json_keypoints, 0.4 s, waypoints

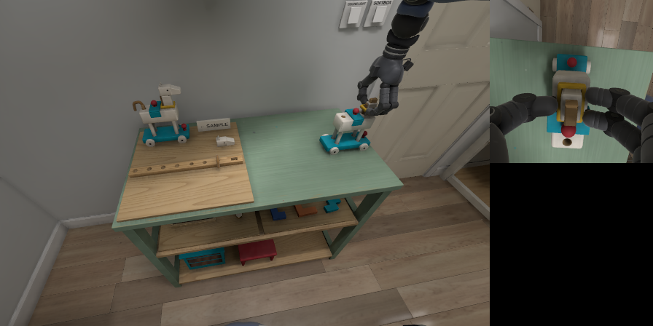R 783 -455 171, 0 0 -100, -99 -17 0, 30, tips 0 -28 158, 15 25 160, -15 25 160. Camera 136 -8 590, 68 -1 -73, -2 -100 0
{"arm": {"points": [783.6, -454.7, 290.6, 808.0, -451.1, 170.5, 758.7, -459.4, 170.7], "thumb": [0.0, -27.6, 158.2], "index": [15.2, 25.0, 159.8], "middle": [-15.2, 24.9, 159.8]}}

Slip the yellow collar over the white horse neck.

{"arm": {"points": [783.0, -454.3, 269.7, 800.5, -451.9, 149.7, 765.5, -457.8, 149.7], "thumb": [0.0, -24.6, 157.2], "index": [15.2, 23.0, 159.2], "middle": [-15.2, 22.9, 159.2]}}
